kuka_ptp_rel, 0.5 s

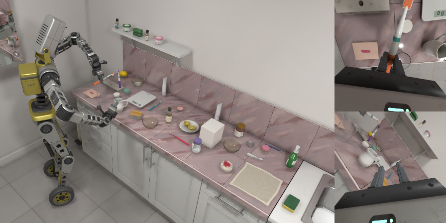R joints 39 86 -75 100 31 46 153, 444 -307 170, 64 77 1, 32 -28 90, 34. L joints 108 24 -108 106 -89 75 89, 440 63 171, 21 3 -98, 14 -99 0, 16. Torso joints 470. Base. Camera -51 -1948 1325, 40 72 -57, 89 -44 8

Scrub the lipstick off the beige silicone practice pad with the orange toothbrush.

R: PTP_REL {A1 -0.03, A2 0.04, A3 -0.01, A4 -0.06, A5 -0.01, A6 0.10, A7 0.03}
L: PTP_REL {A1 -0.04, A2 -0.15, A3 0.01, A4 -0.13, A5 0.01, A6 0.01, A7 0.02}
L: GRIP(0.0)
SET_base({forward 0.0, left 0.0, turn_left 8.53})
